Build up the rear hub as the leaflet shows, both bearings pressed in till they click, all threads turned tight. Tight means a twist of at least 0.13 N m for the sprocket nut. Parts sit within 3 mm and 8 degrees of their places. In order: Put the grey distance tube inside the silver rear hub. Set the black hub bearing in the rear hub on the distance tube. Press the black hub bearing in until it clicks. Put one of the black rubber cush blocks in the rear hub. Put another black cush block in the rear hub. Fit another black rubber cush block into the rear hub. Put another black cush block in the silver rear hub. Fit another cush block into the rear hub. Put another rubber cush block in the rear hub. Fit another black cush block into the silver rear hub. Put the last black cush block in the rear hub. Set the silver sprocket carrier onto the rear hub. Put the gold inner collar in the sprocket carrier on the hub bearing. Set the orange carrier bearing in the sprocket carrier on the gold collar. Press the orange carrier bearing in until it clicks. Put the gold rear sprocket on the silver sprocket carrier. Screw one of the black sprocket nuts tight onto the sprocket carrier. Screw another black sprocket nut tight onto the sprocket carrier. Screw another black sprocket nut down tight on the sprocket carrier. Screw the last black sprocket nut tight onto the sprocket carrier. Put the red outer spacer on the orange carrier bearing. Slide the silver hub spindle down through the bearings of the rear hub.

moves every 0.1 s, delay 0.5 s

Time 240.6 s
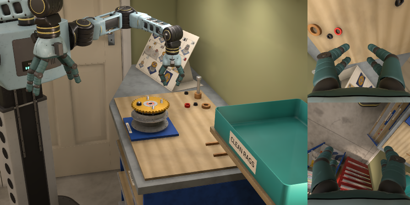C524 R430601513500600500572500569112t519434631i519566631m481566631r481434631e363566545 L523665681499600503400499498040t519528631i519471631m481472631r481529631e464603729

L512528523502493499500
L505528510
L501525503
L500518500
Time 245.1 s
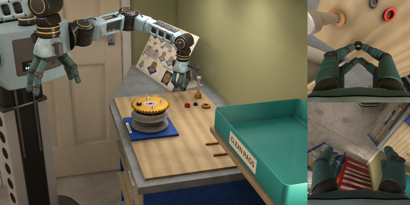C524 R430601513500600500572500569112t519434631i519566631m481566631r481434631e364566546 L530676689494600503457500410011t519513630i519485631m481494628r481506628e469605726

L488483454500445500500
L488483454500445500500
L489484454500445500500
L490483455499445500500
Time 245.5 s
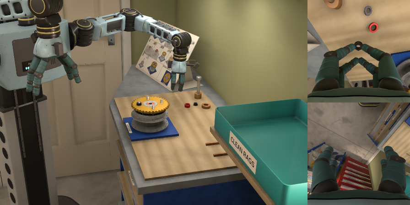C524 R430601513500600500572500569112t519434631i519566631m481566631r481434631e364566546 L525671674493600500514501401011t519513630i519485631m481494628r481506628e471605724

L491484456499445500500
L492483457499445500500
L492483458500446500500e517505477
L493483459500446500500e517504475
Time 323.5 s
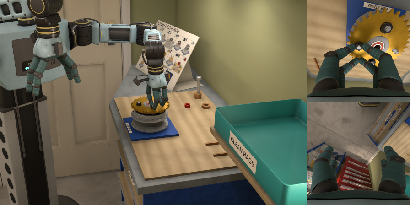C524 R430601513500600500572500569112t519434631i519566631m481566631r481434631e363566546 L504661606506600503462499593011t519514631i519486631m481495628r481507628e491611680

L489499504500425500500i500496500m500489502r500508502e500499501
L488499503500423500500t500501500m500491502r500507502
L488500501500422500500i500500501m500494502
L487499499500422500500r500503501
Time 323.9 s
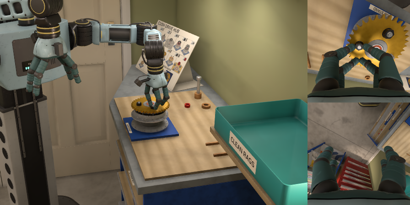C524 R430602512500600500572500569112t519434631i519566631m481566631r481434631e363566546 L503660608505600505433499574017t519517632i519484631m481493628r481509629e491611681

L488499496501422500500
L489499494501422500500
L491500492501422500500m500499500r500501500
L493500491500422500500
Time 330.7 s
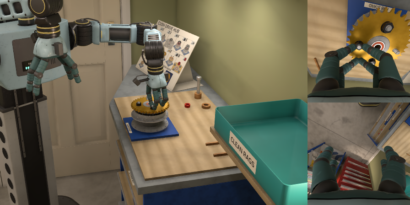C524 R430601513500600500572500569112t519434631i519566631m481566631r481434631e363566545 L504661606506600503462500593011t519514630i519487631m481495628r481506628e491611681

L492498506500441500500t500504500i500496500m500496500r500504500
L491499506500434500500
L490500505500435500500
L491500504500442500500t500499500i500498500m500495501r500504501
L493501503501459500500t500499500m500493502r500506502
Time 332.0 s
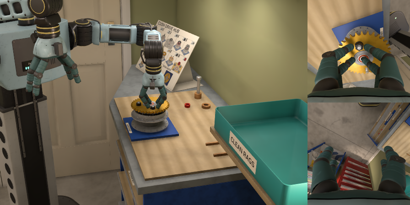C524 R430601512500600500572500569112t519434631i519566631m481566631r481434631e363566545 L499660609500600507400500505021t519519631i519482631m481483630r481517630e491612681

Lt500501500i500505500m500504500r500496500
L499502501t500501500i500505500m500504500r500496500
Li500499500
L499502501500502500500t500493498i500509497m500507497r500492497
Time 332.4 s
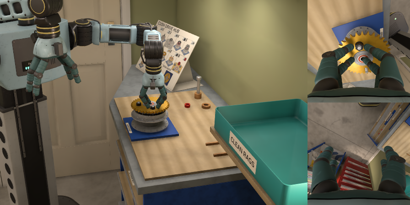C524 R430601512500600500572500569112t519434631i519566631m481566631r481434631e363566545 L499661609500600507400499504017t519517631i519483631m481484631r481516631e491612681

L500502501500513500500t500480491i500526486m500524486r500476486
L502502500500526500500t500470484i500540472m500536473r500464473e500498499
L504501500501536500500t500470481i500542467m500535471r500466471
L505501499501539500500t500470482m500534473
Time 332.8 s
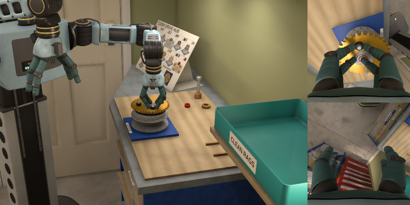C524 R430601512500600500572500569112t519434631i519566631m481566631r481434631e363566545 L500661609500600507400500504015t519517631i519486631m481488631r481511631e491612681

L504501499501530500500m500533473
L502501499500519500500
hold
hold
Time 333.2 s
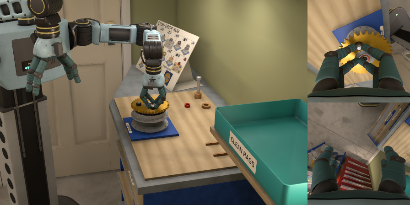C524 R430601512500600500572500569112t519434631i519566631m481566631r481434631e363566545 L500661609502600506404500529010t519513630i519487630m481495627r481504627e491612681

hold
hold
L501501499501516500500
L503501498501530500500
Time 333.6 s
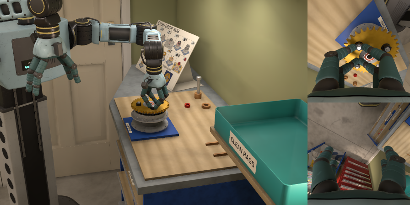C524 R430601512500600500572500569112t519434631i519566631m481566631r481434631e363565545 L501661608503600506412500548010t519513630i519488630m481495627r481505627e491611681

L503501498500529500500
L502501499500520500500
hold
hold
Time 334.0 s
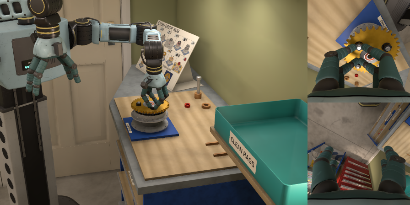C524 R430601512500600500572500569112t519434631i519566631m481566631r481434631e363565545 L502661608504600506416500555010t519513630i519488630m481495627r481505627e491611681

hold
hold
L501501499501516500500
L502501497501530500500
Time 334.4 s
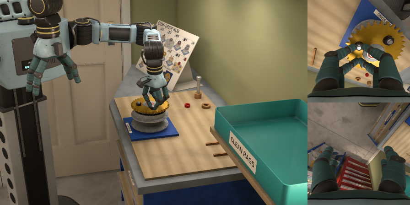C524 R430601512500600500572500569112t519434631i519566631m481566631r481434631e363565545 L502661608505600505430500571010t519513630i519488630m481495627r481505627e491611681

L502501497501530500500
hold
hold
hold
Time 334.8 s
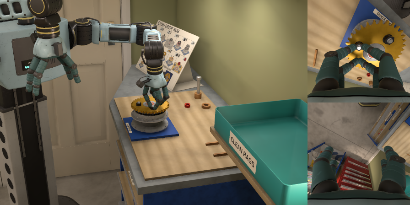C524 R430601512500600500572500569112t519434631i519566631m481566631r481434631e363565545 L502661607505600504433500574010t519513630i519488630m481495627r481505627e491611681

hold
hold
L499499502500494500500t499477488i501534478m500526481r500473481
L498497503500485500500t500492497i500513495m500510495r500490495
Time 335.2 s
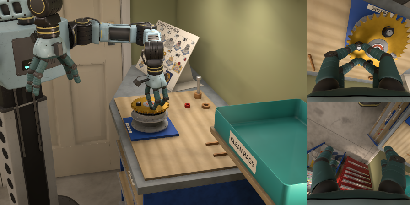C524 R430601512500600500572500569112t519434631i519566631m481566631r481434631e363565545 L503661607506600503453500588010t519513630i519488630m481495627r481505627e491611681

L497497504500470500500t500501500i500499500m500499500r500501500
L495497506500455500500t500503500i500497500m500497500r500503500
L492497506500442500500t500503500i500496500m500497500r500503500e501498497
Re504504502 L490498505501434500500e500498498
L490499504501435500500
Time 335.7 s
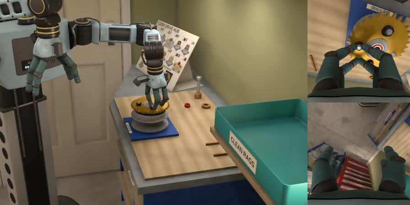C524 R430601512500600500572500569112t519434631i519566631m481566631r481434631e363565545 L503661607506600503451500587010t519514630i519487630m481495627r481505628e491611681

L491500502500442500500r500501500
L493501502500459500500m500498500r500502500
Li500499500m500493502r500507502
Lt500501500m500492502r500508502
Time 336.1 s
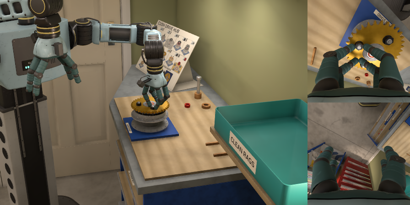C524 R430602513500600500572500569112t519434631i519566631m481566631r481434631e363566545 L501660608503600506412500548018t519518630i519483631m481492628r481508628e491611681

Li500498500m500492502r500508502
Lt499501501m500495502r500506502
Lm500496501
Lt500496501i500504501m500502501r500497501
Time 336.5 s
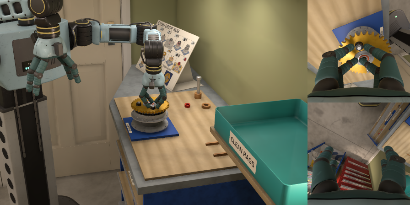C524 R430601512500600500572500569112t519434631i519566631m481566631r481434631e363566546 L499660609500600507400499501019t519518630i519483631m481490628r481509628e491611681

L499501501t500495500i500504500m500504500
L499502501t500495500i500504500r500495500
Lt500499500i500505500m500504500r500495500
Li500505500m500504501r500495500
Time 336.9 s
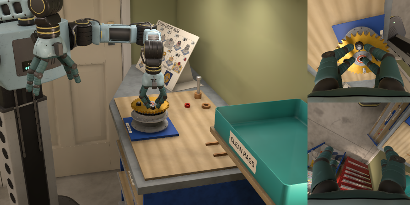C524 R430601512500600500572500569112t519434631i519566631m481566631r481434631e363566546 L499660609499600507400499496022t519519631i519481631m481482630r481518631e491611681

L500502501i500499500
L500502501501502500500t500493497i500509496m500507497r500492496
L501502501501513500500t500480491i500526486m500524486r500475486
L503502501501525500500t500470483i500540472m500536472r500464472
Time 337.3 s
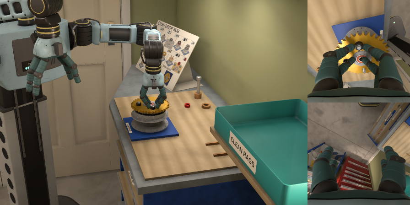C524 R430601512500600500572500569112t519434631i519566631m481566631r481434631e363566546 L499661609499600507400499496015t519516631i519484631m481485631r481514631e491611681

L505501500500536500500t500469481i500542468m500535470r500465470
L505501500500539500500m500534471
L504501499500530500500m500534472r500467472
hold
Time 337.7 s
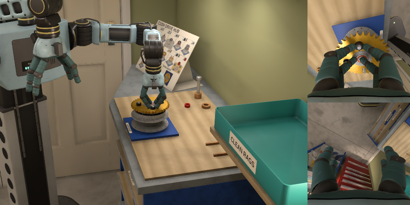C524 R430601512500600500572500569112t519434631i519566631m481566631r481434631e363566546 L499661609499600507400499497013t519515631i519486631m481491630r481508630e491612681

L501501500
hold
hold
L500501501500501500500
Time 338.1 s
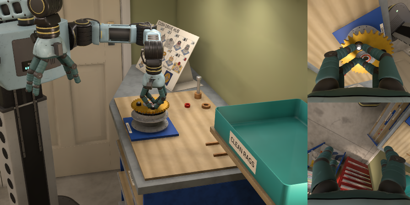C524 R430601512500600500572500569112t519434631i519566631m481566631r481434631e363566546 L501661609502600507405499531010t519513630i519487630m481494628r481504628e491612681

hold
hold
L502501499500515500500
L503501498500527500500
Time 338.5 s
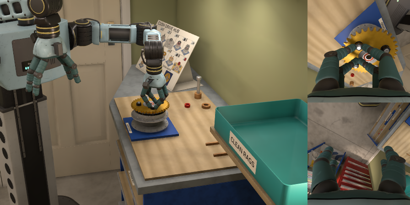C524 R430601512500600500572500569112t519434631i519566631m481566631r481434631e363566546 L501661609502600506409500541010t519513630i519487630m481494628r481504628e491612681

L503501498500526500500
L502501499501517500500
hold
hold
hold
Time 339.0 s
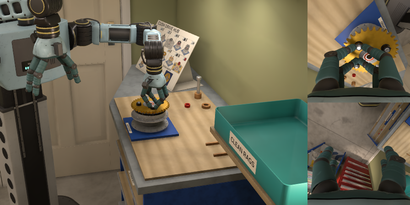C524 R430601512500600500572500569112t519434631i519566631m481566631r481434631e363566546 L501661608503600506414500551010t519513630i519487630m481494628r481504628e491612681

L500501501500501500500
hold
hold
L501501499500514500500
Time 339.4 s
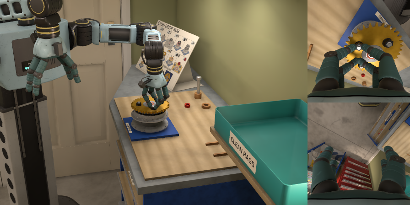C524 R430601512500600500572500569112t519434631i519566631m481566631r481434631e363566546 L502661608504600506422499563010t519513630i519487630m481494628r481504628e491612681

L503501498500526500500
L503501498500526500500
hold
hold
hold
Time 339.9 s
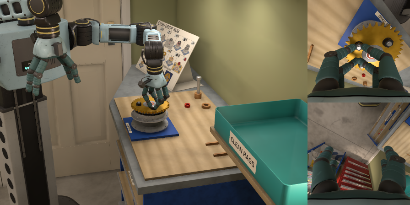C524 R430601512500600500572500569112t519434631i519566631m481566631r481434631e363566546 L502661608504600505424500565010t519513630i519487630m481494628r481504628e491612681

hold
hold
L501501499501515499500
L502501497501527499500
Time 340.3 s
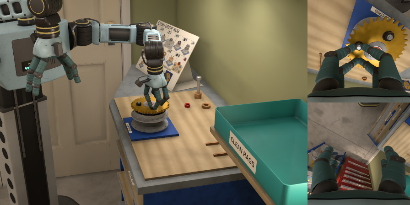C524 R430601512500600500572500569112t519434631i519566631m481566631r481434631e363566546 L503661607505600504440500580010t519513630i519487630m481494628r481504628e491612681

L502501497500527500500
L501501498500518500500
Li501542468
hold
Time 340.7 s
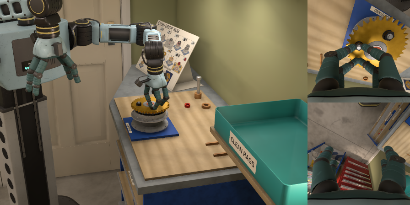C524 R430601512500600500572500569112t519434631i519566631m481566631r481434631e363566546 L503661607505600504443500582010t519513630i519487630m481494628r481504628e491612681

hold
hold
L500499502501493500500t499477488i501534478m500527480r500473480
L499497503501485500500t500492497i500513495m500510495r500490495
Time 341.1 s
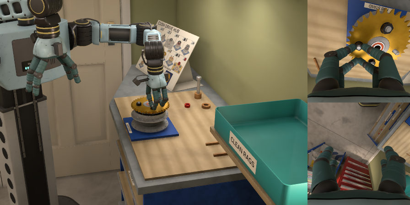C524 R430601512500600500572500569112t519434631i519566631m481566631r481434631e363566546 L503661606506600502463500593010t519513630i519487630m481494628r481504628e491612681

L497497505500468500500t500501500i500499500m500499500r500501500e500497499
Re502502500 L495497506500453499500t500503500i500497500m500497500r500503500e500496499
L493498507500439500500t500503500i500496500m500496500r500504500
L491498506500432500500
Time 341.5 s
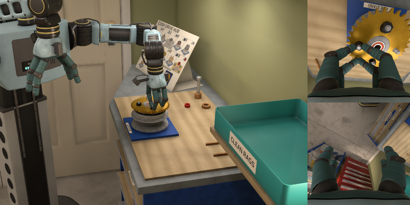C524 R430601512500600500572500569112t519434631i519566631m481566631r481434631e363566546 L503661606506600503463500593010t519513630i519487630m481494628r481504628e491612681

L490499504500432500500
L490500503500439500500
L492501502501457500500t500500499
Lm500499500r500502500
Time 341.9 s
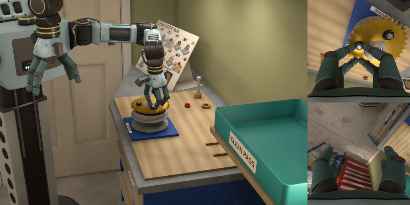C524 R430602513500600500572500569112t519434631i519566631m481566631r481434631e363566545 L503660608505600505428500569017t519517630i519484630m481491628r481507628e491611681

Lt500501500i500499500m500495501r500507501
Lt500501501m500493502r500509502
Lr500508502
Li500499501m500495502r500506502
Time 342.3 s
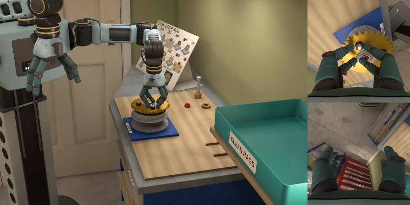C524 R430601512500600500572500569112t519434631i519566631m481566631r481434631e363566546 L500660609500600507401500511019t519518630i519482630m481489628r481508628e491611681

Lt500496500i500504500m500502501r500499501
L499501501
L499502501t500496500i500505500m500504500
Lt500501500i500504500m500504500r500496500
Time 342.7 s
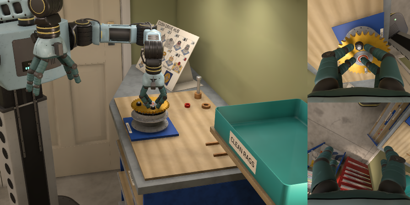C524 R430601512500600500572500569112t519434631i519566631m481566631r481434631e363566546 L499661609500600507400499502021t519519631i519482631m481484630r481516630e491612681

L499502501i500504500m500504500
L499502501500500500500i500499500m500504500r500496500
L499502501500502500500t500499500i500501500m500501500r500501500
L500502501500511500500t500487495i500518492m500517492r500483492
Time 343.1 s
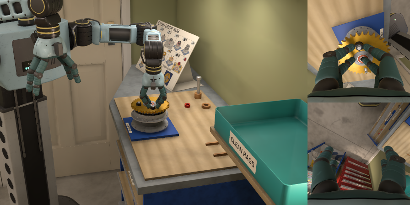C524 R430601512500600500572500569112t519434631i519566631m481566631r481434631e363566546 L499661609500600507400500502015t519516631i519485631m481485631r481515631e491612681

L502502501500521500500t500476488i500534479m500532478r500468479
L503501500500529500500t500470482i500542468m500539468r500461469
L504501499500532500500m500533471r500466472
L503501499501525500500t499471483m500533472
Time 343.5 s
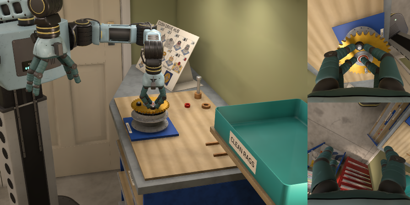C524 R430601512500600500572500569112t519434631i519566631m481566631r481434631e363566546 L500661609500600507400500502015t519517631i519486631m481489631r481512631e491612681

hold
hold
hold
L499501501
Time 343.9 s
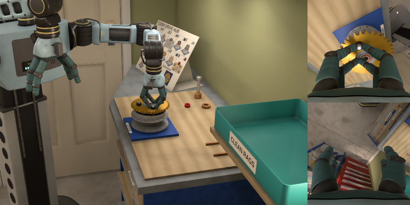C524 R430601512500600500572500569112t519434631i519566631m481566631r481434631e363566546 L501661609502600506404500527010t520514629i519488630m481496628r481505627e491612682

hold
L499501501500502500500
L501501500500512500500
L502501499500521500500
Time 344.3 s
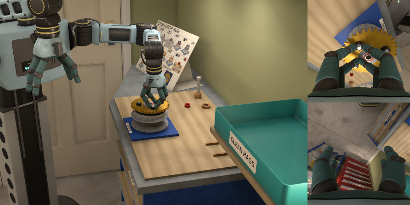C524 R430601512500600500572500569112t519434631i519566631m481566631r481434631e363566546 L501661609503600507408500538010t519514629i519488630m481496628r481505627e491612681

L502501499500520500500
L501501500500514501500
hold
hold
hold
